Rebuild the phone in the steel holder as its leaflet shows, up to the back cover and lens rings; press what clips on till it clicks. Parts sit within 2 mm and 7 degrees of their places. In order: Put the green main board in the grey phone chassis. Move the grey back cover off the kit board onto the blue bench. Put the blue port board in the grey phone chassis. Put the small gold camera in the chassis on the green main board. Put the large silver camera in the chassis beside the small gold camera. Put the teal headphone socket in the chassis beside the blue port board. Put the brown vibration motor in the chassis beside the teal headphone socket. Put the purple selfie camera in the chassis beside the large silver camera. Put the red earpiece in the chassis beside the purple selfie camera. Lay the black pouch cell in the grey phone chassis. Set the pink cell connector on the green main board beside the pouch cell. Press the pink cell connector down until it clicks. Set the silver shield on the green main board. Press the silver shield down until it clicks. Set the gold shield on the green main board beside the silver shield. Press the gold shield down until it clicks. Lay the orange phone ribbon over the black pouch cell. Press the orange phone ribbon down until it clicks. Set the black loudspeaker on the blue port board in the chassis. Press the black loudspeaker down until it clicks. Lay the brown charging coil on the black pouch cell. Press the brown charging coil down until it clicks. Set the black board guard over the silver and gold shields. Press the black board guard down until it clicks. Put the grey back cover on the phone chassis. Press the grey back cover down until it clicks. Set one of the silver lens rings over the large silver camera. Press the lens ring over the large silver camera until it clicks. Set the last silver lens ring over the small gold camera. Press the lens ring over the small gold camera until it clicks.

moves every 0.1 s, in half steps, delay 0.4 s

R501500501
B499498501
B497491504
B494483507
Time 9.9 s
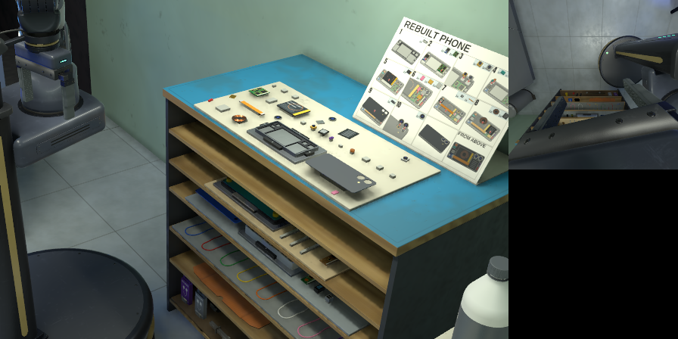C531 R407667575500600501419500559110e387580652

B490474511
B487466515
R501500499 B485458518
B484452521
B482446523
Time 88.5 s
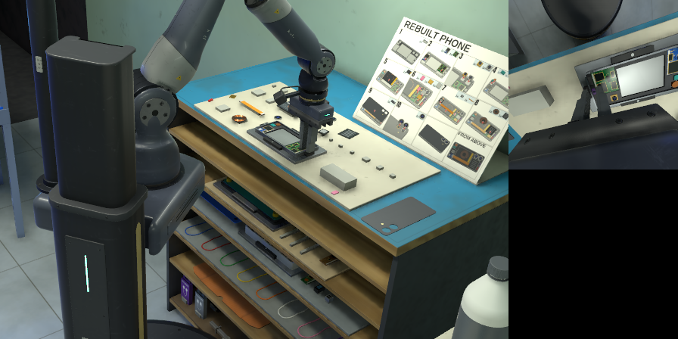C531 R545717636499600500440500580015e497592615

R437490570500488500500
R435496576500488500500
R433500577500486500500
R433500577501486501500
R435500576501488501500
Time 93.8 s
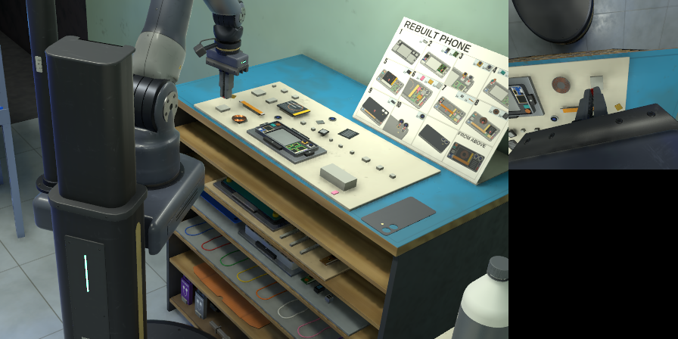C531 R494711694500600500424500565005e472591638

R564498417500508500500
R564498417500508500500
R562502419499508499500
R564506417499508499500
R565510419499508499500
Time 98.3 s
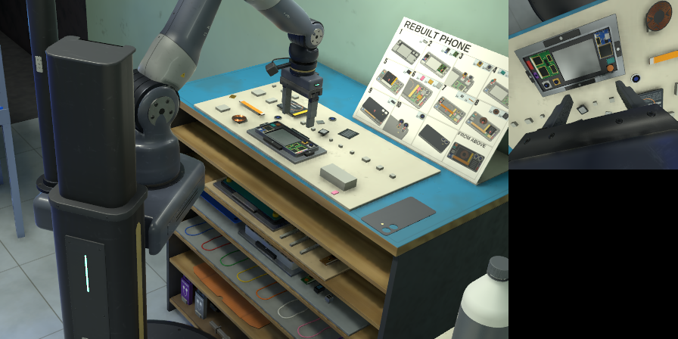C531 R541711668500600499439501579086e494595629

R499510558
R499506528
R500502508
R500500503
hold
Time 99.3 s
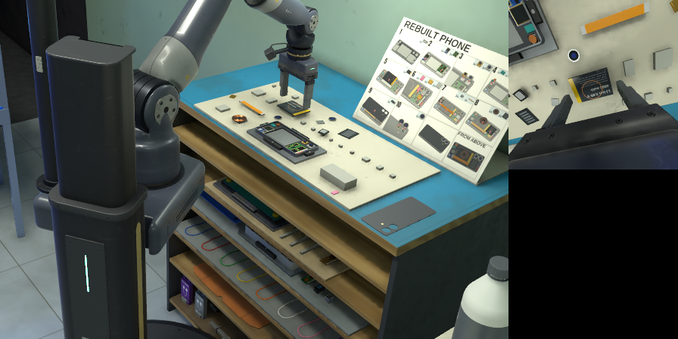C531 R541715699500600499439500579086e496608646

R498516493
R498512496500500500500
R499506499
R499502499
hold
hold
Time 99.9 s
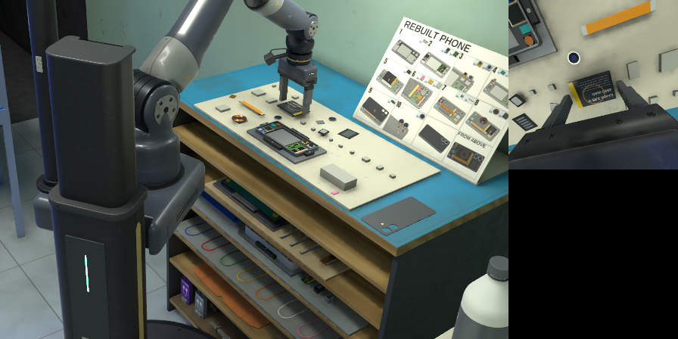C531 R540719698499600500440500580086e497609647

R500498497500500500489
hold
hold
R500498500
hold
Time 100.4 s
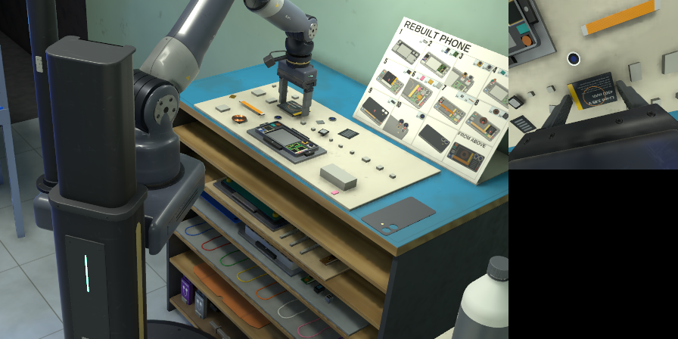C531 R540720698500600500440500580086e497609647

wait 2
R499492499
R498482493
R495470476
R490464454
R486466428
R481476408
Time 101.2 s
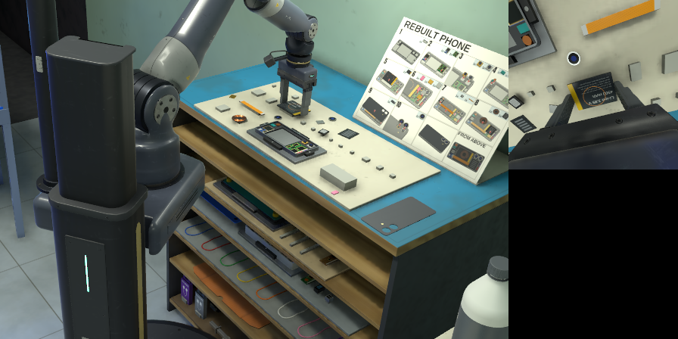C531 R540719698499600500440500580078e497609647

R479486398
R479494398
R479502398
R481506402
R484516419
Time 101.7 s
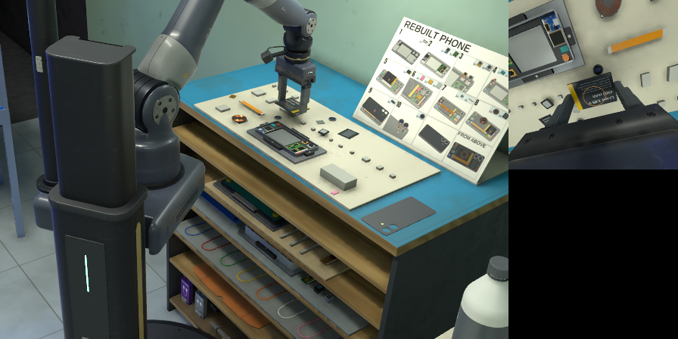C531 R537712684500600500440500580078e493598636

R488526441
R493524469
R497516489
R499508499
R500504500
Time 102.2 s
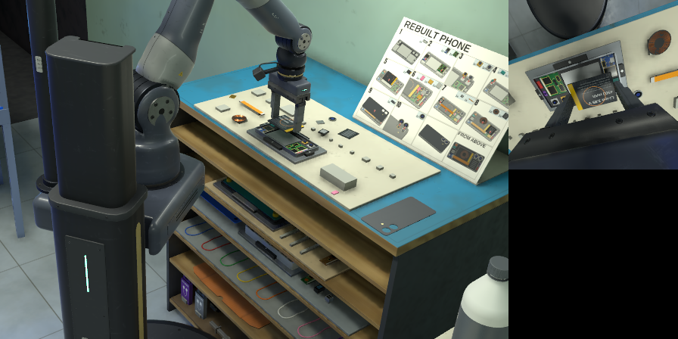C531 R532713658500600500440500580078e489590623

hold
hold
hold
R500502500
hold
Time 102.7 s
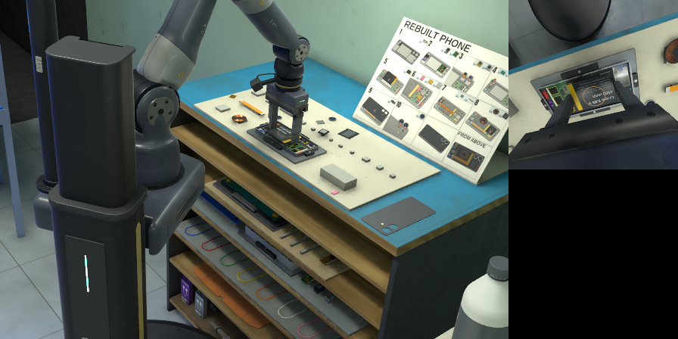C531 R531717654499600500440500580078e491591623

R499502499
R499502499500500500509
hold
hold
hold
hold
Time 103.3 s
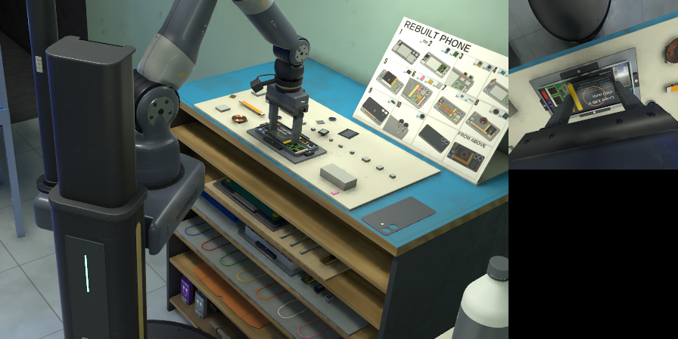C531 R531718654499600500440500580078e491591623

hold
R500498500500498500489
hold
hold
R499500499
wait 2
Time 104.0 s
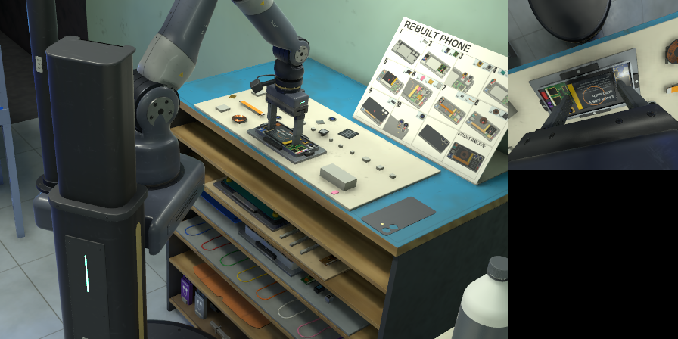C531 R531718654499600500439500579085e492591623

hold
hold
R501500499
hold
hold
R500500500500500500508
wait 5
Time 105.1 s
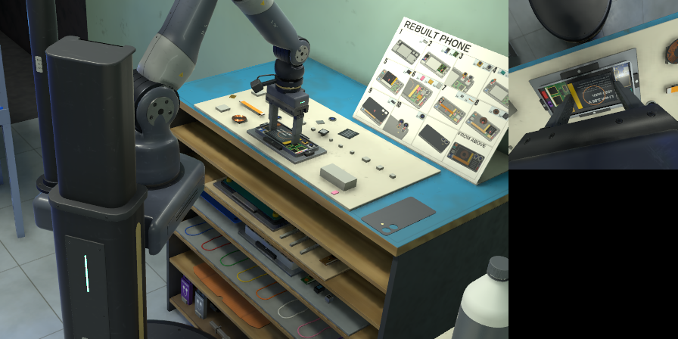C531 R532718654499600500439500579078e492591623

R500492500
R500484497500500500460
R506474484500500500460
R515468468500500500460
R527472443500502500460
R537482420500502500460
R542492409500502500465
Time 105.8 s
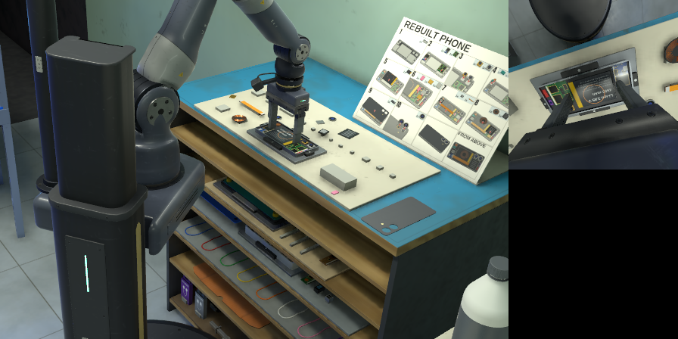C531 R532716654499600500439500579081e491591623

R543496407
R543498407
R543500407
R545500406499502499500
R543500407
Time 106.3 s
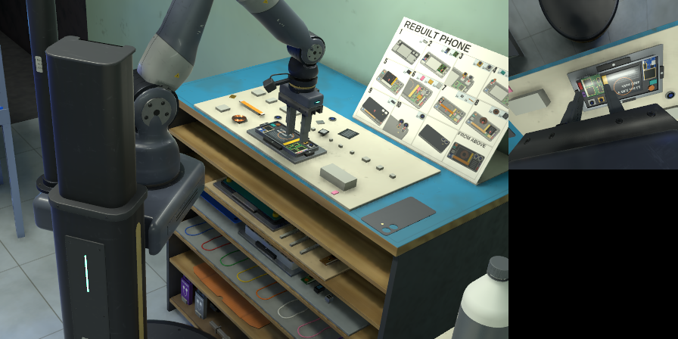C531 R539711637499600500440499580036e491588613

R543506407
R542514411500502500500
R532520432
R519526455
R510520480
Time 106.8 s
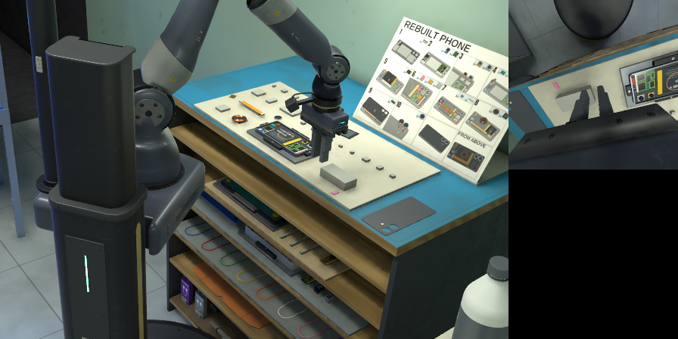C531 R551711612499600500441499581019e496589602

R504512493
R500506500
hold
R499500501
hold
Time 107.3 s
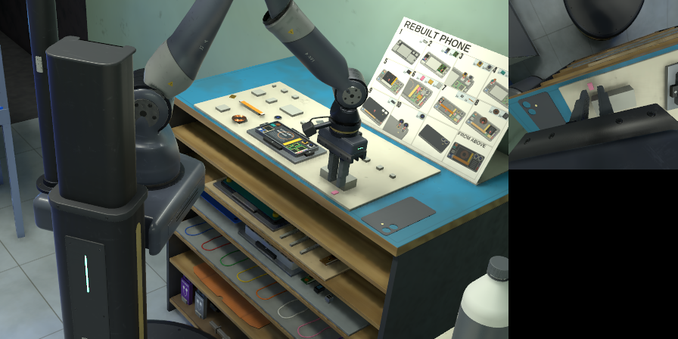C531 R559716596499600501441499581019e504593595

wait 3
R499498501
hold
R499500501
hold
hold
R497506497
R497514494
R497518494
R497518494499498499500
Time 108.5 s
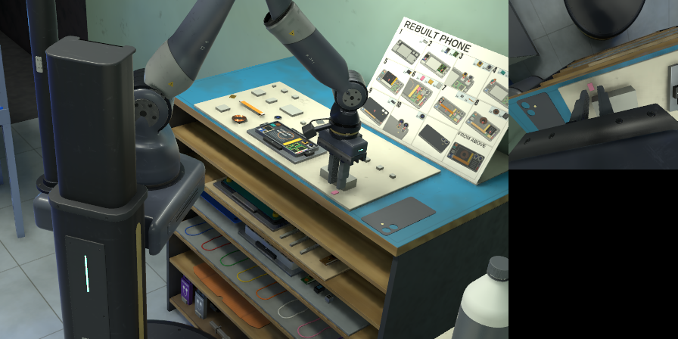C531 R559717596499600500441499581019e505593595

R497514497
R497508500
hold
R500500500500500500490
hold
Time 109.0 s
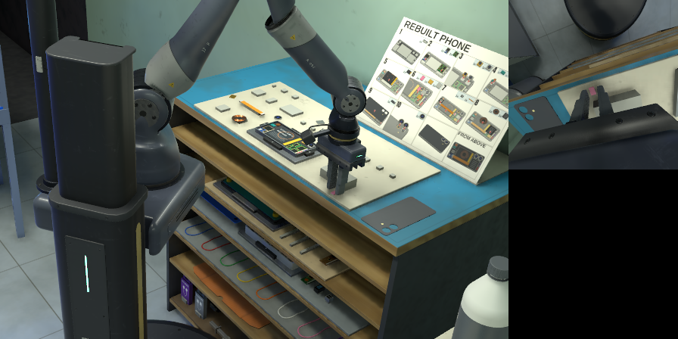C531 R558720595500600500441500581019e507595595

hold
hold
hold
hold
R500494500
